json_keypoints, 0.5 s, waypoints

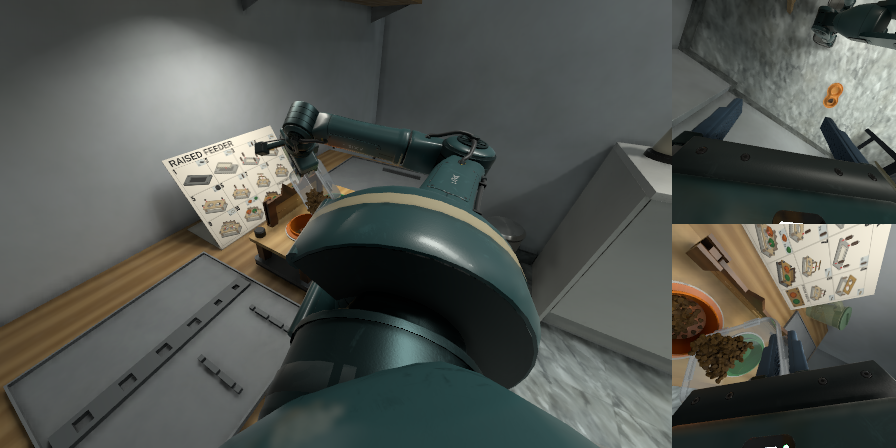R 346 -655 257, 38 -57 -72, 62 -42 66, 12. L 242 410 274, 1 0 -100, -98 -18 -1, 110. Base. Head -73 37. Camera 55 -83 538, 24 -76 -60, -95 -30 0
{"right": {"points": [300.0, -586.2, 344.0, 336.0, -648.3, 246.4, 356.0, -661.7, 267.6]}, "left": {"points": [241.2, 410.3, 394.3, 178.1, 398.8, 273.8, 306.0, 421.8, 274.7]}, "base": [0.0, 0.0, 0.000], "head": [-1.268, 0.648]}

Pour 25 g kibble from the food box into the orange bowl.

{"right": {"points": [290.4, -616.5, 346.9, 333.8, -670.9, 248.6, 345.9, -680.9, 261.6]}, "left": {"points": [241.1, 410.1, 394.5, 178.0, 398.7, 274.0, 305.9, 421.7, 275.0]}, "base": [-0.1, -0.2, 0.000]}
